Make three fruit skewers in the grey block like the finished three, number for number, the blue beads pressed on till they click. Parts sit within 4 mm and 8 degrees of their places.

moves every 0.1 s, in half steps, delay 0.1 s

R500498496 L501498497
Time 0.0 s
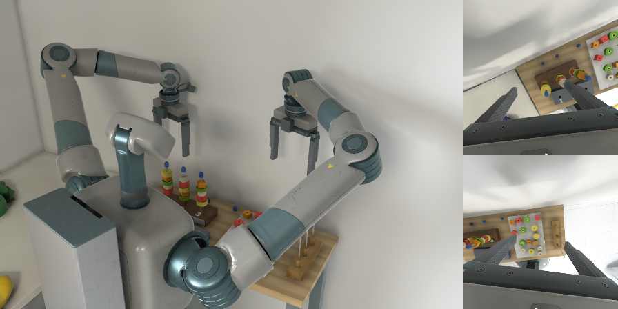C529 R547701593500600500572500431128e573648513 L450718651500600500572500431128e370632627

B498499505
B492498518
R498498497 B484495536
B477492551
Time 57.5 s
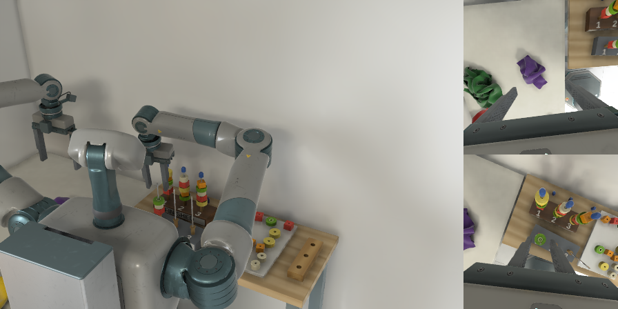C529 R442726611505598517596501471048e516666563 L361717623500600500591500459128e300647564

R610446511500524500500
R630482513500524500500e580490470
R639508516500524500500
R639516516500524498487
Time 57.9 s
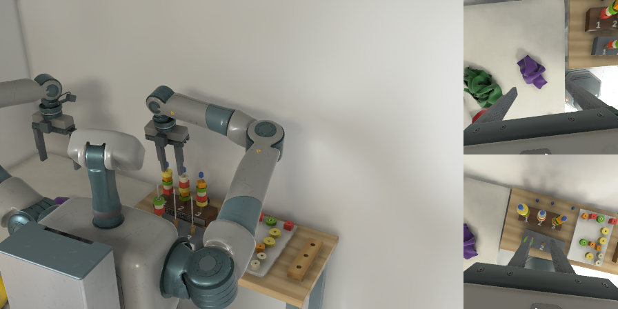C529 R460718614507598516591501458048e529663557 L361717624500600500591500459128e300647564

R639518514500524498500
R639520514500524498500
R639526514500524500500
R635536515500524500500
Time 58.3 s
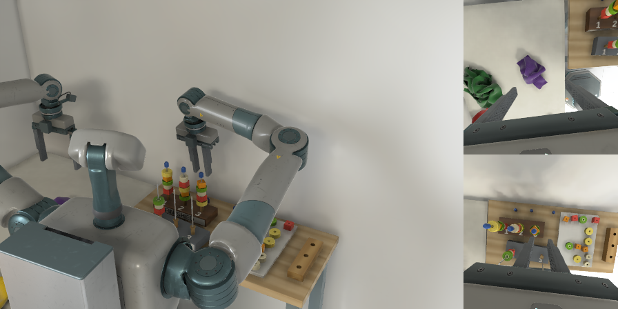C529 R484721617509599514584500446035e544667551 L361717624500600500591500459128e300647564

R628552514502524500500
R616572512502524498500
R599590509500524498500
R578608506500524500500
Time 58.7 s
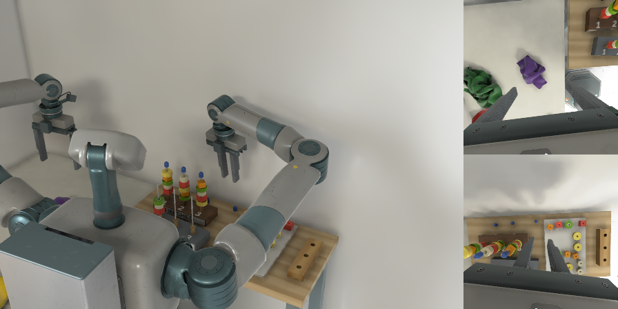C529 R505731619511598513575500434035e554674546 L361717623500600500591500459128e300647564

R556618504500524500500
R537618502502522500500
R520598500
R508572499502508500500
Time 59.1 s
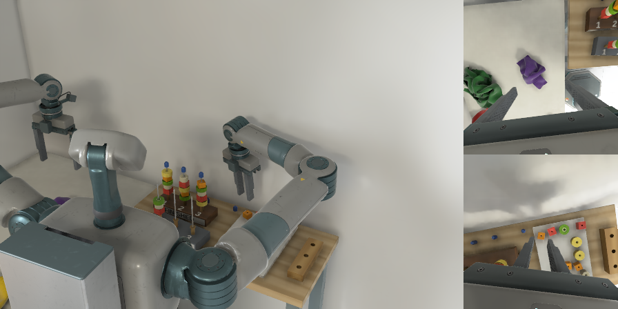C529 R515751621513599511565500424035e558686545 L361717624500600500591500459128e300647564

R504540497
hold
R502504498500500500500
hold
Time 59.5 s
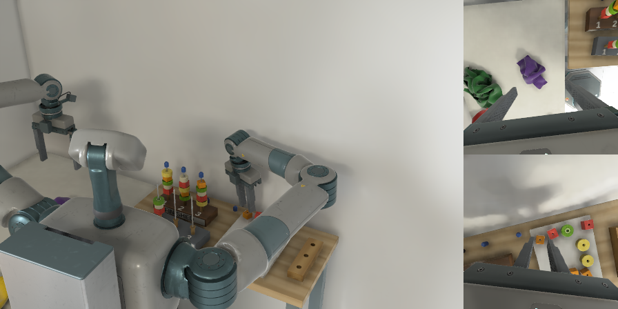C529 R515758621513598512564500423035e558689545 L361717624500600500591500459128e300647564

hold
R499498496500498500495
R497502496500496500500
R497506496500494500500
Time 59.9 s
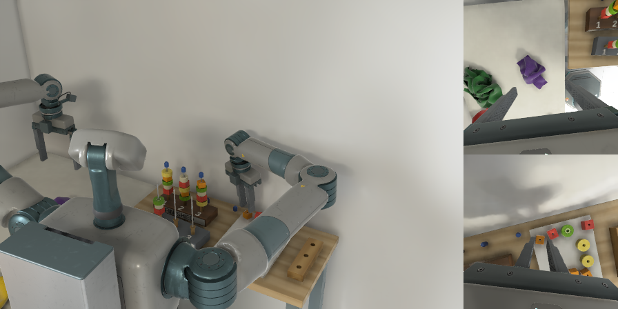C529 R515759621513598511564500423030e558689545 L361717624500600500591500459128e300647564

R497510496500494500500
R500512498
R502512498
R502512498
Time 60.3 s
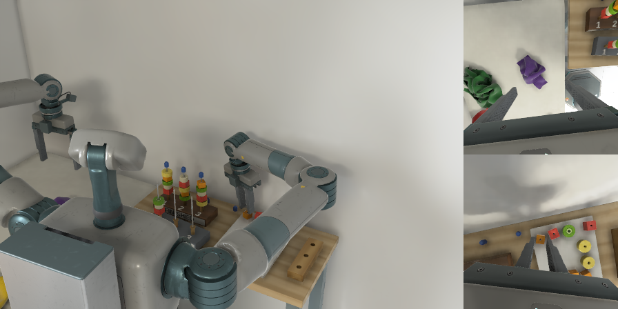C529 R515761621513598511566500425030e558690545 L361717624500600500591500459128e300647564

R502510498
R500508498
R500506498
R500506498
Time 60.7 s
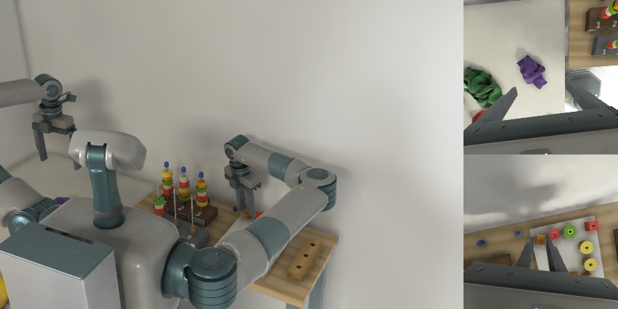C529 R515763621513598511566500425030e558691545 L361717624500600500591500459128e300647564

R502506498
R501506496
R501504496
R502504498
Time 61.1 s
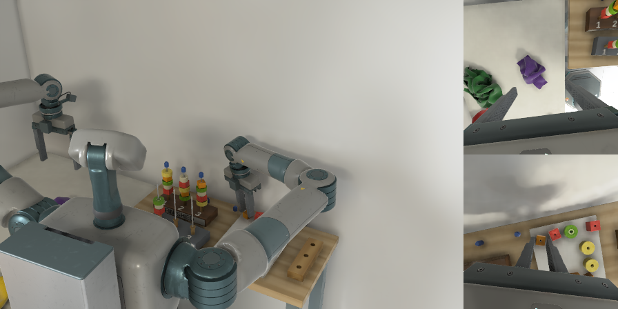C529 R515764621513598511566500425030e558692545 L361717624500600500591500459128e300647564

R500504498
R500506498
R500508498
R502510498
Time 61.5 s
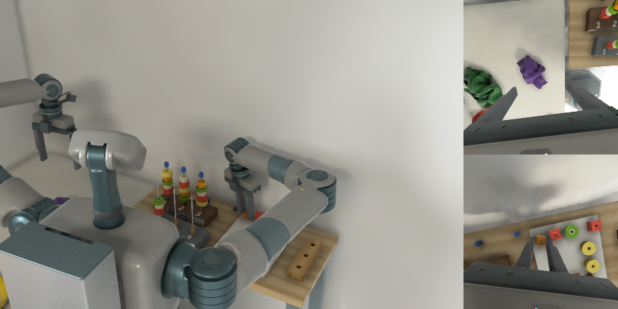C529 R515765621513598512566500425030e558693546 L361717624500600500591500459128e300647564

R502510498
R502508498
hold
hold
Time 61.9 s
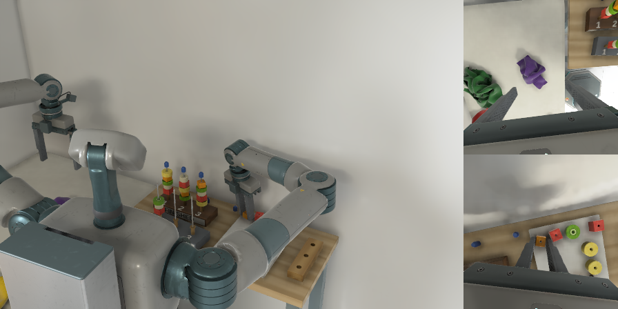C529 R515767621513598511566500425030e558694546 L361717624500600500591500459128e300647564

R499498496500500500491
hold
hold
R502498498
